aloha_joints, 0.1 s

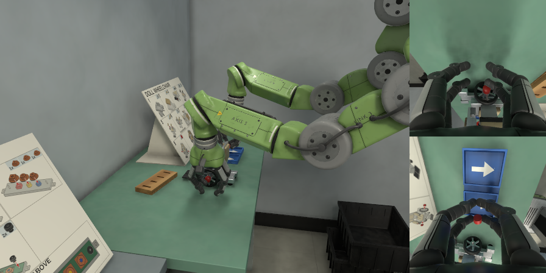R joints 13 1 46 59 140 121 -64, 560 -300 864, 14 0 -99, -98 -17 -14, 0, tips 19 -8 146, 18 4 146, -18 14 147, -18 -16 147. L joints -16 7 32 63 55 -118 -118, 528 4 831, 1 -28 -96, 100 6 0, 27, tips 18 22 147, 18 -21 147, -18 -22 146, -18 22 147. Torso joints 736. Base. Camera 254 813 1245, 32 -90 -29, -94 -34 -1
[-0.271, 0.119, 0.558, 1.097, 0.967, -2.065, -2.068, 0.21, 0.018, 0.022, 0.147, 0.018, -0.021, 0.147, -0.018, -0.022, 0.146, -0.018, 0.022, 0.147, 0.224, 0.015, 0.806, 1.024, 2.447, 2.108, -1.108, 0.00, 0.019, -0.008, 0.146, 0.018, 0.004, 0.146, -0.018, 0.014, 0.147, -0.018, -0.016, 0.147, 0.736, 0.000, 0.000, 0.000]

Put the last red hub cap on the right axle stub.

[-0.271, 0.118, 0.559, 1.098, 0.968, -2.066, -2.068, 0.22, 0.018, 0.022, 0.146, 0.018, -0.021, 0.146, -0.018, -0.022, 0.147, -0.018, 0.022, 0.147, 0.192, 0.134, 0.739, 0.901, 2.551, 2.221, -1.034, 0.00, 0.019, -0.005, 0.145, 0.018, -0.001, 0.144, -0.018, 0.008, 0.145, -0.018, -0.009, 0.145, 0.736, 0.000, 0.000, 0.000]
